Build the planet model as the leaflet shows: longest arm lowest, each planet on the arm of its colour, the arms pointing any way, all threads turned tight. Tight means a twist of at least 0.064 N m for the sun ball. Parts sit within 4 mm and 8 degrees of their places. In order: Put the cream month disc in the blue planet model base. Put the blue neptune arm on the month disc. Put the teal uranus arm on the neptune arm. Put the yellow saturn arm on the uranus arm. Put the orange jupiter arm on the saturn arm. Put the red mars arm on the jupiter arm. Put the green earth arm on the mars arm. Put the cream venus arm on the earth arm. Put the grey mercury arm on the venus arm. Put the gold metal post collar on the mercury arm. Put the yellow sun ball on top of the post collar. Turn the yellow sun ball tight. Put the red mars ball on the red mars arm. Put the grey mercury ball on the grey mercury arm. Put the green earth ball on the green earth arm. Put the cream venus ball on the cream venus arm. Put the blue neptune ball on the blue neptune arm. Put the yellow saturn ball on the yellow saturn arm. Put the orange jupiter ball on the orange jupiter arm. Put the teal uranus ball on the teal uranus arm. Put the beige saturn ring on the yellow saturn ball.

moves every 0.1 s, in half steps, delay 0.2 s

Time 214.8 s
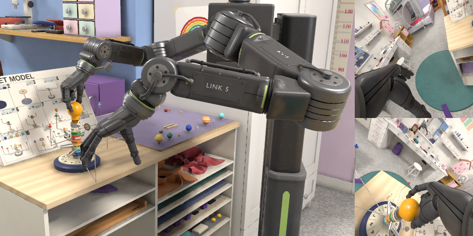C516 R418583568500600500424500435019t494517604i531558605m505538559r492535552l482534548e483551640 L467578444500600500600500503081t513510603i518411604m503410605r489410602l476412586e565543436

Rt510505500i492493498
Rt511505500i491493498
Rt511506499i491493497
Rt512507499i492492498
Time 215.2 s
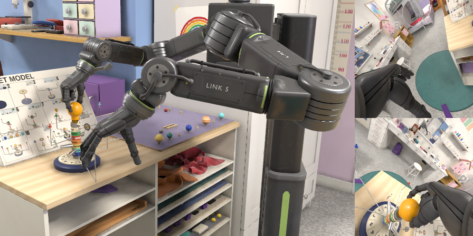C516 R418583568500600500424500435021t497515605i527559605m505538559r492535552l482534548e483551640 L467578444500600500600500503081t513510603i518411604m503410605r489410602l476412586e565543436

Rt511508499i492491498
Rt510509499i493490498
Rt508510499
Rt502498500i497502500
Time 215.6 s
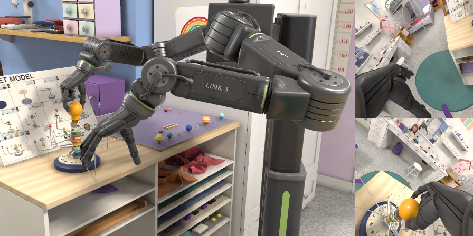C516 R418583568500600500424500435028t508510604i516564605m505538559r492535552l482534548e483551640 L467578444500600500600500503081t513510603i518411604m503410605r489410602l476412586e565543436

Rt500495500i499504500
Rt498495500i502504500
Rt492498500i507502500
Rt486502500i514498500
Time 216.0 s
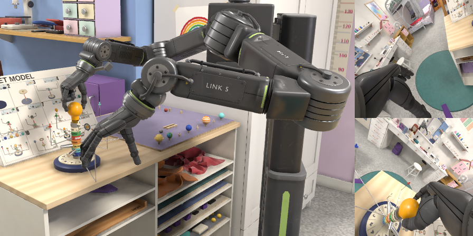C516 R418583568500600500424500435031t512508605i512566605m505538559r492535552l482534548e483551640 L467578444500600500600500503081t513510603i518411604m503410605r489410602l476412586e565543436

Rt483506499i517494500
Rt487508499i513492500
Rt495509500i505491500
Rt503512501i497489499
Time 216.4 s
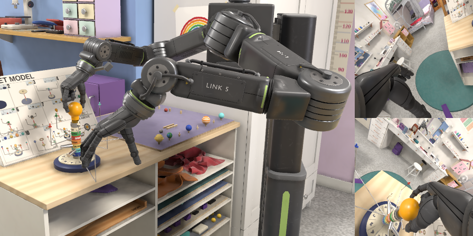C516 R418583568500600500424500435032t499507605i525566605m505538559r492535552l482534548e483551640 L467578444500600500600500503081t513510603i518411604m503410605r489410602l476412586e565543436

Rt507513501i493488498
Rt508508501i493490498
Rt509506501
R503500503t510506501i493492498
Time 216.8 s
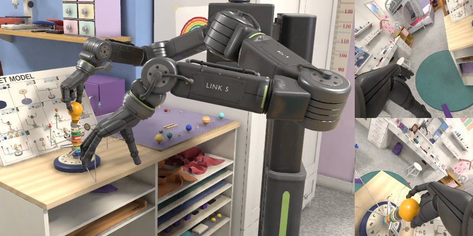C516 R418583568500600500424500435019t494517604i530558605m505538559r492535552l482534548e483551640 L467578444500600500600500503081t513510603i518411604m503410605r489410602l476412586e565543436

Rt511506500i492492497
Rt512506499i491492497
Rt512507499i490492497
Rt512508499i491491498
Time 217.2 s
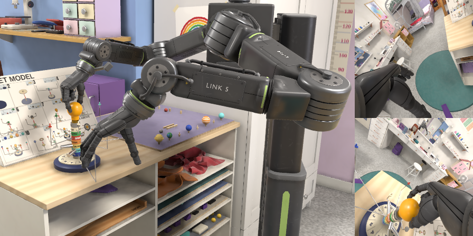C516 R418583568500600500424500435023t499514605i526561605m505538559r492535552l482534548e483551640 L467578444500600500600500503081t513510603i518411604m503410605r489410602l476412586e565543436

Rt511509499i492490498
Rt509510499i494489498
Rt504498500i497500500
Rt501495500i499503500
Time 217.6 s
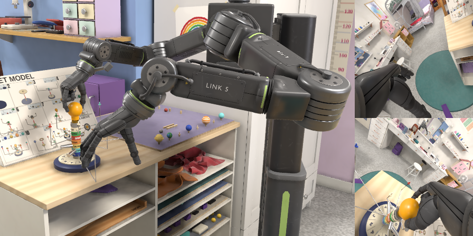C516 R418583568500600500424500435028t508511604i516564605m505538559r492535552l482534548e483551640 L467578444500600500600500503081t513510603i518411604m503410605r489410602l476412586e565543436

Rt500495500i501503500
Rt495496500i505502500
Rt488500500i511499500
Rt483505499i517495500
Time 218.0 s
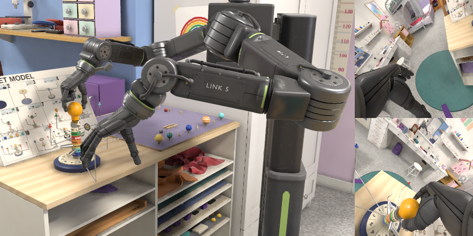C516 R418583568500600500424500435033t511507604i512567605m505538559r492535552l482534548e483551640 L467578444500600500600500503081t513510603i518411604m503410605r489410602l476412586e565543436

Rt484508499i515493500
Rt491509500i508492500
Rt500511501i499490499
Rt506513501i494488498
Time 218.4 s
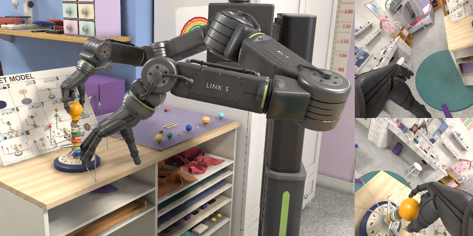C516 R418583568500600500424500435030t495509604i529564605m505538559r492535552l482534548e483551640 L467578444500600500600500503081t513510603i518411604m503410605r489410602l476412586e565543436

Rt510509501
Ri494491498
Rt509505501i493492498
Rt509505500i492492498
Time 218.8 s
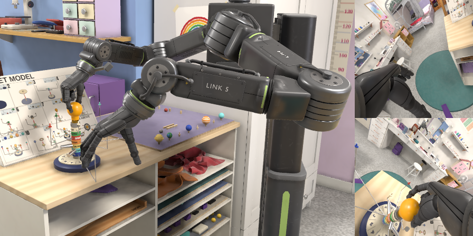C516 R418583568500600500424500435018t494517604i530558605m505538559r492535552l482534548e483551640 L467578444500600500600500503081t513510603i518411604m503410605r489410602l476412586e565543436

Rt510505500i491492498
Rt511506499i491492498
Rt512507499i491492498
Rt511508499i492491498
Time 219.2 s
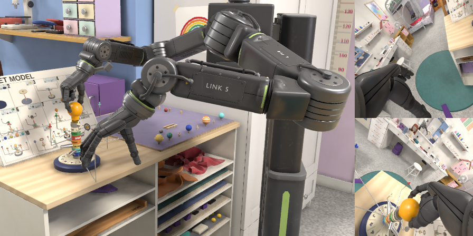C516 R418583568500600500424500435023t499514604i525561605m505538559r492535552l482534548e483551640 L467578444500600500600500503081t513510603i518411604m503410605r489410602l476412586e565543436

Rt510509499i494490498
Rt504498500i496500500
Rt501496500i498502500
Rt500494500i500504500
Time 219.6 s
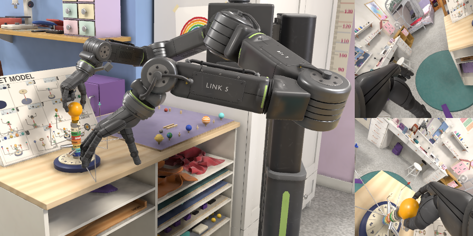C516 R418583568500600500424500435027t510511605i514564605m505538559r492535552l482534548e483551640 L467578444500600500600500503081t513510603i518411604m503410605r489410602l476412586e565543436

Rt498496500i503503500
Rt492498500i509501500
Rt485503500i515497500
Rt483507499i517493500
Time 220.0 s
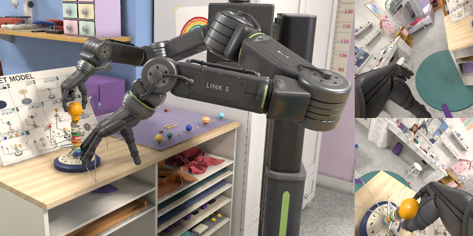C516 R418583568500600500424500435034t511506605i513568605m505538559r492535552l482534548e483551640 L467578444500600500600500503081t513510603i518411604m503410605r489410602l476412586e565543436

Rt488509499i511492500
Rt497510500i503491499
Rt504512501i496489498
Rt507512501i493488498
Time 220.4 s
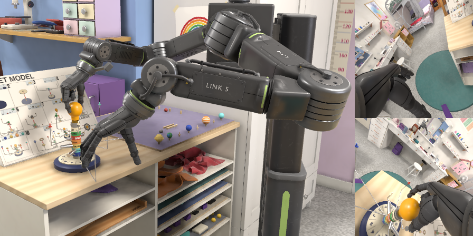C516 R418583568500600500424500435025t493512604i532561606m505538559r492535552l482534548e483551640 L467578444500600500600500503081t513510603i518411604m503410605r489410602l476412586e565543436

Rt508507501i494491498
Rt508505500i493492498
Rt510505500i493493498
Rt510505500i491493498
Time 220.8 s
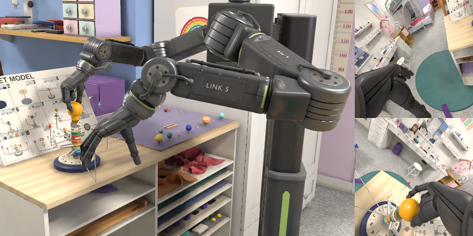C516 R418583568500600500424500435018t495517604i530557605m505538559r492535552l482534548e483551640 L467578444500600500600500503081t513510603i518411604m503410605r489410602l476412586e565543436

Rt511506500i491493498
Rt512506499i491492498
Rt511508499i492491498
Rt510509499i493490498
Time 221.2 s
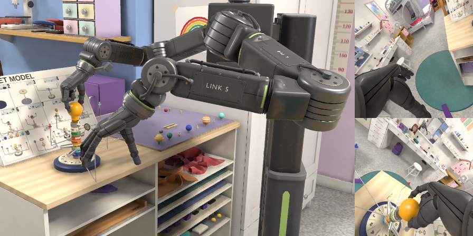C516 R418583568500600500424500435025t502513605i522562606m505538559r492535552l482534548e483551640 L467578444500600500600500503081t513510603i518411604m503410605r489410602l476412586e565543436

Rt508509499i495490498
Rt502498499i496501499
Rt500495499i499504499
Rt498494500i501504500
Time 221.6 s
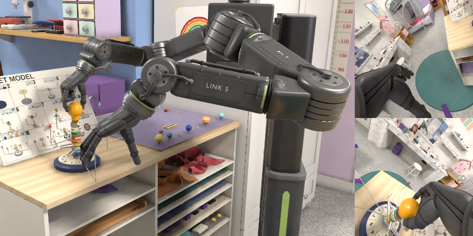C516 R418583568500600500424500435028t511511605i513564605m505538559r492535552l482534548e483551640 L467578444500600500600500503081t513510603i518411604m503410605r489410602l476412586e565543436

Rt493496500i506502500
Rt487501500i513499500
Rt483506499i517495500
Rt485508499i514493500
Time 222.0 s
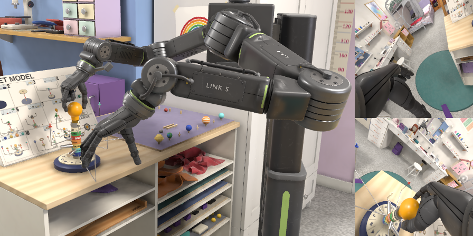C516 R418583568500600500424500435035t510505604i514568605m505538559r492535552l482534548e483551640 L467578444500600500600500503081t513510603i518411604m503410605r489410602l476412586e565543436

Rt493509500i506492500
Rt502511501i499489499
Rt507513501i494488498
Rt509508501
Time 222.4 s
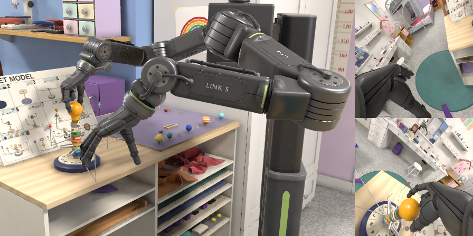C516 R418583568500600500424500435025t492512603i531561605m505538559r492535552l482534548e483551640 L467578444500600500600500503081t513510603i518411604m503410605r489410602l476412586e565543436

Rt508506501i493492499
Rt509505500i493493498
Rt510505500i492493498
Rt511505500i492493498
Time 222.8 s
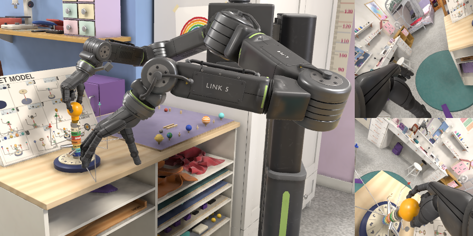C516 R418583568500600500424500435019t496517604i530558605m505538559r492535552l482534548e483551640 L467578444500600500600500503081t513510603i518411604m503410605r489410602l476412586e565543436

Rt512506500i491492498
Rt512507499i491492498
Rt511508499i492491498
Rt509509498i494490498
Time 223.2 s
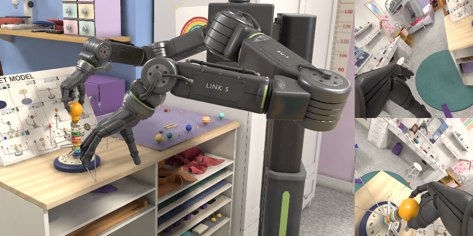C516 R418583568500600500424500435025t502512605i522562605m505538559r492535552l482534548e483551640 L467578444500600500600500503081t513510603i518411604m503410605r489410602l476412586e565543436

Rt504499500i496500500
Rt501496500i498503500
Rt500495500i500504500
Rt496496500i503503500
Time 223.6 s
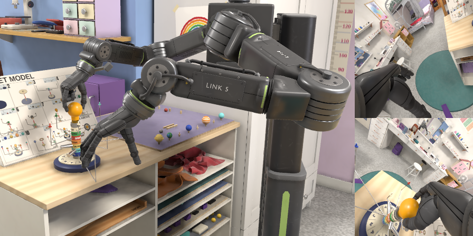C516 R418583568500600500424500435029t512510604i513564605m505538559r492535552l482534548e483551640 L467578444500600500600500503081t513510603i518411604m503410605r489410602l476412586e565543436

Rt490499500i510500500
Rt484504500i516496500
Rt483507499i516493500
Rt490509499i510492500
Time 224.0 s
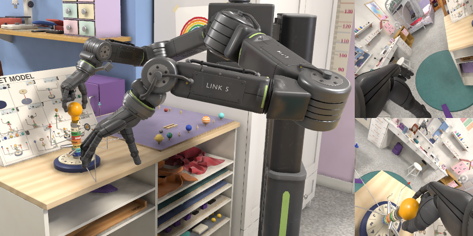C516 R418583568500600500424500435035t508505604i516568605m505538559r492535552l482534548e483551640 L467578444500600500600500503081t513510603i518411604m503410605r489410602l476412586e565543436

Rt498511500i501490499
Rt505512501i495488498
Rt507512501i493488498
Rt509506501i494491498
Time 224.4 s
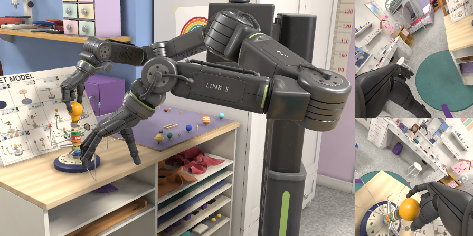C516 R418583568500600500424500435022t493514604i532559605m505538559r492535552l482534548e483551640 L467578444500600500600500503081t513510603i518411604m503410605r489410602l476412586e565543436

Ri493492498
Rt510505501i492493498
Rt511505500i491493498
Rt512506499i491492497
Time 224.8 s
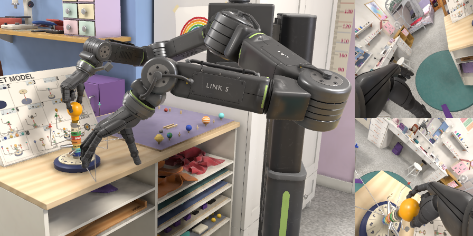C516 R418583568500600500424500435020t496516604i529559605m505538559r492535552l482534548e483551640 L467578444500600500600500503081t513510603i518411604m503410605r489410602l476412586e565543436

Rt513507499i491491498
Rt512508499i492490498
Rt511509499i493490498
Ri495489498
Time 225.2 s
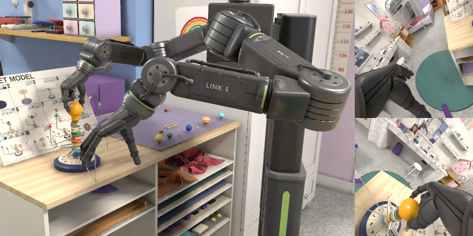C516 R418583568500600500424500435027t504511604i521563605m505538559r492535552l482534548e483551640 L467578444500600500600500503081t513510603i518411604m503410605r489410602l476412586e565543436

Rt502497500i497501500
Rt500495500i499504500
Rt498495500i502504500
Rt493497500i508501500
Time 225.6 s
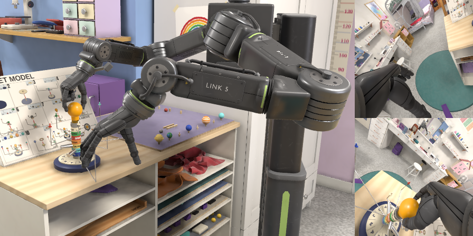C516 R418583568500600500424500435029t512510605i512565605m505538559r492535552l482534548e483551640 L467578444500600500600500503081t513510603i518411604m503410605r489410602l476412586e565543436

Rt486502500i515497500
Rt482506499i517493500
Rt486509499i512492500
Rt495510499i504491499
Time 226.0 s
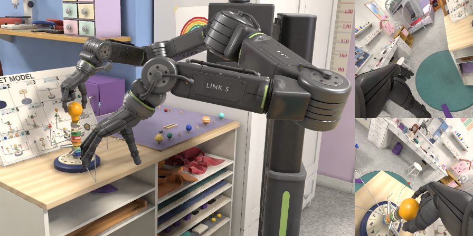C516 R418583568500600500424500435035t505505605i520567605m505538559r492535552l482534548e483551640 L467578444500600500600500503081t513510603i518411604m503410605r489410602l476412586e565543436

Rt503512501i497490499
Rt508512501i494488498
Rt509507501i494490498
Ri494492498
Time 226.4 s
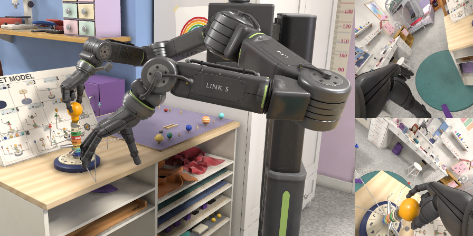C516 R418583568500600500424500435019t493516604i531559605m505538559r492535552l482534548e483551640 L467578444500600500600500503081t513510603i518411604m503410605r489410602l476412586e565543436

Rt510505501i493492498
Rt510505500i491493498
Rt511505500i490493498
Rt512506499i491492497
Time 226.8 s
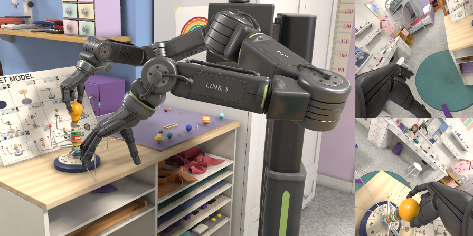C516 R418583568500600500424500435020t497516604i529559605m505538559r492535552l482534548e483551640 L467578444500600500600500503081t513510603i518411604m503410605r489410602l476412586e565543436

Rt512507499i492491498
Rt511508499i493490498
Ri494490498
Rt503508498i497490498
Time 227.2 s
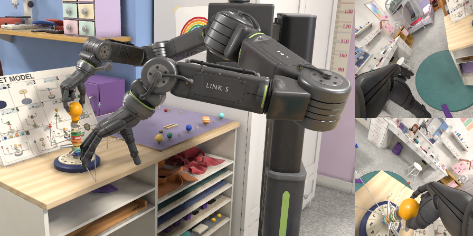C516 R418583568500600500424500435026t506512605i519563605m505538559r492535552l482534548e483551640 L467578444500600500600500503081t513510603i518411604m503410605r489410602l476412586e565543436

Rt501502499i499496499
Rt500495500i500503500
Rt500494500i500504500
hold
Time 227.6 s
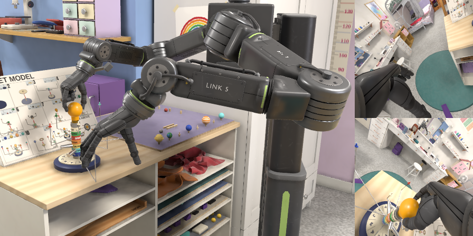C516 R418583568500600500424500435028t512510604i512564605m505538559r492535552l482534548e483551640 L467578444500600500600500503081t513510603i518411604m503410605r489410602l476412586e565543436

hold
hold
hold
Rt500501500i500501500m500500501
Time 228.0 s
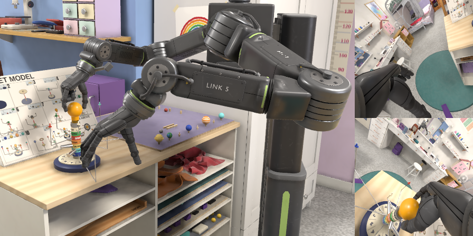C516 R418583568500600500424500435036t511505604i512568605m505538559r492535552l482534548e483551640 L467578444500600500600500503081t513510603i518411604m503410605r489410602l476412586e565543436

Rt501503500i500503500m500499503r500499503l500500501
Rr500498503l500499502
Rt501504500i500496500r500499503
Rt501506500
Rt500506500
Ri500495500
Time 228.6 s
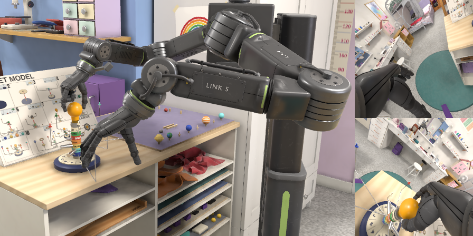C516 R418583568500600500424500435032t512508604i512568605m505537562r492534555l482533550e483551640 L467578444500600500600500503081t513510603i518411604m503410605r489410602l476412586e565543436

Rt500501500i500499500
Rt501505500i501495500m500500499r500500499
Rt501509499i501491499m500500497r500500497l501500498
hold
Rt501510499i501491499m500500497
Ri501491499m500500497r500500498l501500498
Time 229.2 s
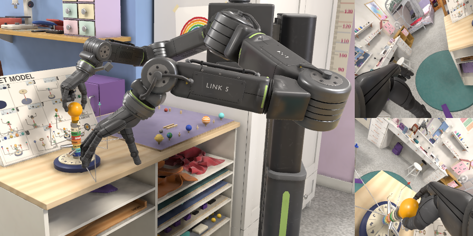C516 R418583568500600500424500435027t513511604i512565605m505537560r492534554l482533549e483551640 L467578444500600500600500503081t513510603i518411604m503410605r489410602l476412586e565543436

Rr500500498
Rm500500497r500500498l500500498
hold
Rt501510499m500500498r499500498l500500498
Rm500500498r499500498
hold
